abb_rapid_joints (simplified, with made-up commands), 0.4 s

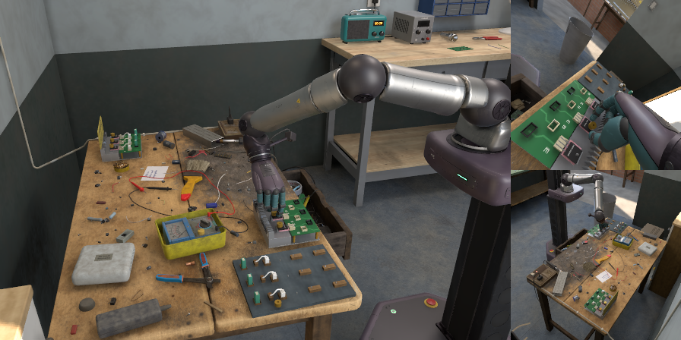R joints -1 75 -48 69 -105 -92 26, 555 -121 60, 0 0 -100, -11 99 0, 8, tips 10 31 124, 22 62 126, 7 45 70, -10 41 62, -22 41 55. Torso joints 692. Base. Camera 860 867 714, -22 -86 -46, -97 25 -1
MoveAbsJ [-1.2,75.3,-48.3,68.9,-104.9,-92.3,26.3], v10, fine, tool0;
g_MoveTo 8.3;
Set_thumb [9.9,30.6,124.0];
Set_index [21.7,62.3,125.7];
Set_middle [6.7,45.4,69.7];
Set_ring [-9.8,41.2,62.1];
Set_little [-21.8,40.7,55.5];
Set_torso [691.9];
Set_base [0.0,0.0,0.0];

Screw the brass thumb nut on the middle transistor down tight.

g_MoveTo 0.0;
Set_thumb [11.4,45.9,122.1];
Set_index [22.2,47.1,121.9];
Set_middle [6.7,45.3,69.7];
Set_ring [-9.8,41.2,61.3];
Set_little [-21.6,40.7,55.6];
